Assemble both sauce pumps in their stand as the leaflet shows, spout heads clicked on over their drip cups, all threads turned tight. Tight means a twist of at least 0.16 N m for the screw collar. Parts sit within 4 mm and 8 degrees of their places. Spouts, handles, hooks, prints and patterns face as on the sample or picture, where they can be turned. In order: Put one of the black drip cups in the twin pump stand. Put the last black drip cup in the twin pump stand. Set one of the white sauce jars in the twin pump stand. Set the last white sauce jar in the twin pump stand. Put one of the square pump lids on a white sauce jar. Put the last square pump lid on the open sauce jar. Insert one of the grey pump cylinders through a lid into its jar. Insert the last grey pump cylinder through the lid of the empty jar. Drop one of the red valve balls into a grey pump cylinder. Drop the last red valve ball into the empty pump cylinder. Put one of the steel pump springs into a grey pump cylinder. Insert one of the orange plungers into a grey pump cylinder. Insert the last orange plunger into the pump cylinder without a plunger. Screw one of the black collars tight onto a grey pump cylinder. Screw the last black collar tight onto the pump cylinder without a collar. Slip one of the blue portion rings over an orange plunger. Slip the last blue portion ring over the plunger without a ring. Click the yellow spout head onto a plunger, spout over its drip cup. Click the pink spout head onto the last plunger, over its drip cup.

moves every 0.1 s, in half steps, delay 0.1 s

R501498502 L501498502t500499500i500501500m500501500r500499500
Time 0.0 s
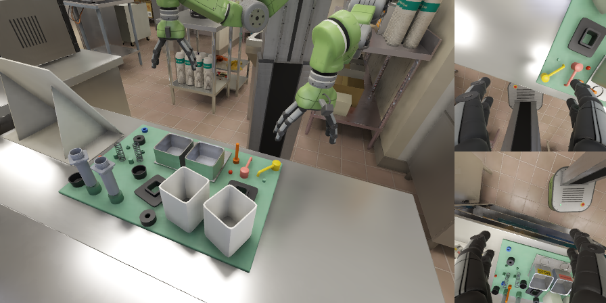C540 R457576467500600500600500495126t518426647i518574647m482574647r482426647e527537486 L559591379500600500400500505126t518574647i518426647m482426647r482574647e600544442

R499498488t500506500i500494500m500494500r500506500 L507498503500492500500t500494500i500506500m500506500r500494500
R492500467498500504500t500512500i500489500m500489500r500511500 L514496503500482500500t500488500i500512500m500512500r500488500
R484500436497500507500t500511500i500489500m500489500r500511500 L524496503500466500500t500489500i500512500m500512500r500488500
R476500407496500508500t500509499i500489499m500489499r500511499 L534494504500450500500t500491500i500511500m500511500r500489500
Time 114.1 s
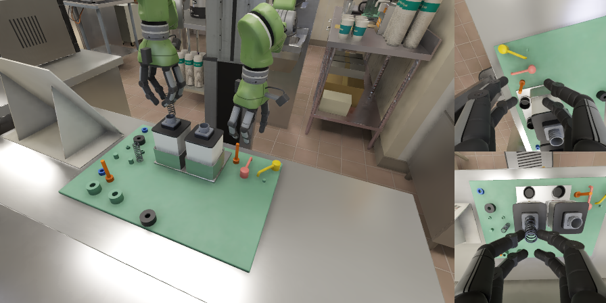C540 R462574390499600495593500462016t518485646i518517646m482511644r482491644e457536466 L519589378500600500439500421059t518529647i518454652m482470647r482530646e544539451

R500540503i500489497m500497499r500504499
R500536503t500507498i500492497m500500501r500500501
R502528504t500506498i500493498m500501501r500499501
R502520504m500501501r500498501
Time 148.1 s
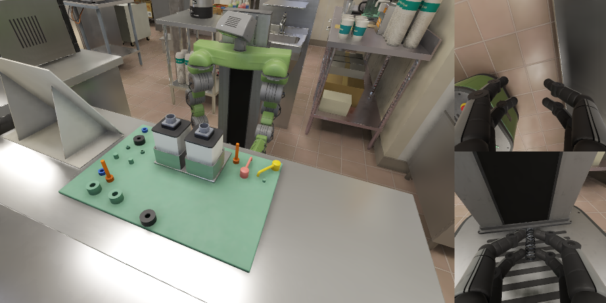C540 R522758553532549581593500463012t518486647i518514647m482516647r482484647e467705567 L539739447500600500439500421059t518529647i518454652m482470647r482530646e563689519

R494494492496500502500
R488486480490500504500r500510497
R481478465482500507500
R474472452476500510500m500490497
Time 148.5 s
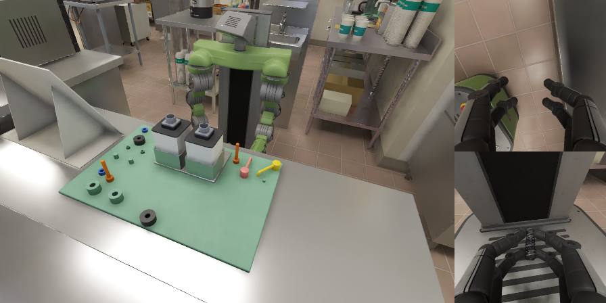C540 R520756549532553578593500462012t518486647i518514647m482516647r482484647e467702567 L539739447500600500439500421059t518529647i518454652m482470647r482530646e563689519

R469466445473500510500r500511497
R468464444472500512500m500490496r500511496
R468464441471500513500m500489496
R468464441471498513500r500511496
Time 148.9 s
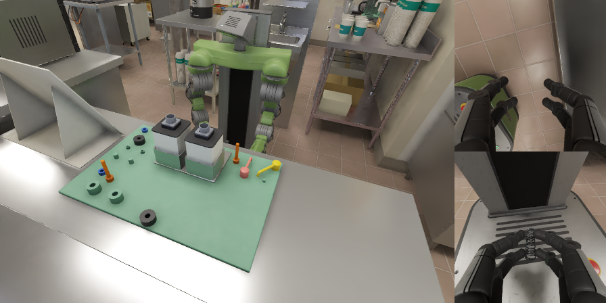C540 R514750537527570566592500462012t518486647i518514647m482516647r482484647e468692566 L539739447500600500439500421059t518529647i518454652m482470647r482530646e563689519

R468464444469498512500
R468464444469500512500
R468464441471500513500r500512496
R468464441471500513500m500488495r500512495
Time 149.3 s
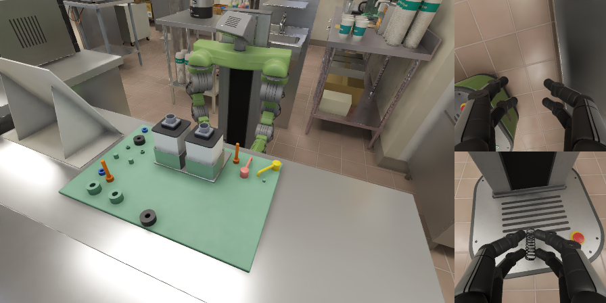C540 R506743525520585549592500462012t518486647i518514647m482516647r482485647e469687567 L539739447500600500439500421059t518529647i518454652m482470647r482530646e563689519

R468464444471498513500
R468464444472498512500
R469464443472500512500
R466466443471500513500r500513495
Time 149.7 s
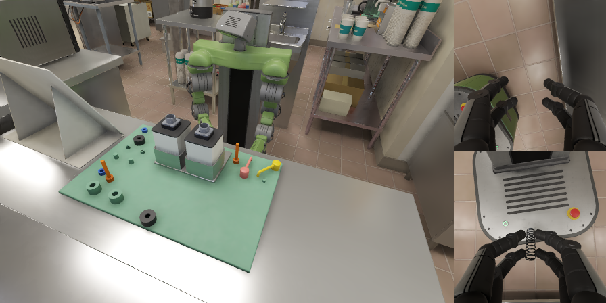C540 R499735512512595530593500462012t518486647i518514647m482515647r482485647e469684566 L539739447500600500439500421059t518529647i518454652m482470647r482530646e563689519

R468466444471500513500m500488496
R468466444471500513500
R469466443469500512500m500487495
R469466443469500512500
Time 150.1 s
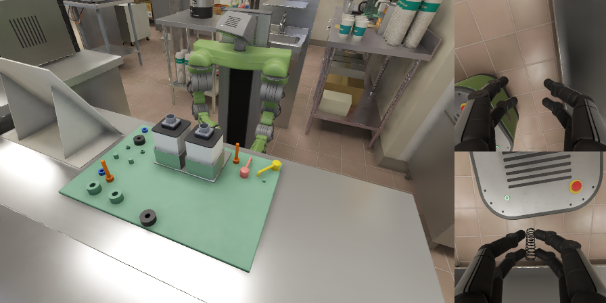C540 R492728499503600509592500462012t518486647i518514647m482515647r482485647e470685565 L539739447500600500439500421059t518529647i518454652m482470647r482530646e563689519

R468466444471500513500
R466466443471500513500r500514495
R468466444471500513500
R468466444472500512500m500486495r500514494
